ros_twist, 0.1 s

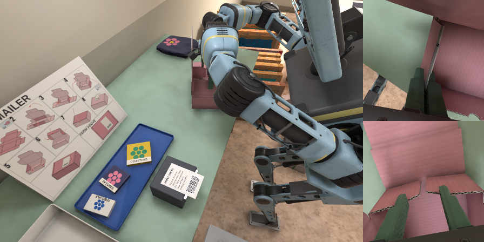R 535 -286 83, 1 1 -100, -97 -23 -1, 43. L 486 -58 131, -3 15 -99, 22 -96 -16, 2. Base. Camera 423 593 641, 19 -63 -75, -96 -27 -2

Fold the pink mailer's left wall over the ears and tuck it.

right_twist: {linear: {x: -0.001, y: 0.000, z: -0.009}, angular: {x: 0.01, y: -0.03, z: 0.00}}
right_gripper: {position: 0.039}
left_twist: {linear: {x: 0.000, y: 0.000, z: 0.000}, angular: {x: 0.00, y: 0.00, z: 0.00}}
left_gripper: {position: 0.000}
cmd_vel: {linear: {x: 0.000, y: 0.000}, angular: {z: 0.00}}
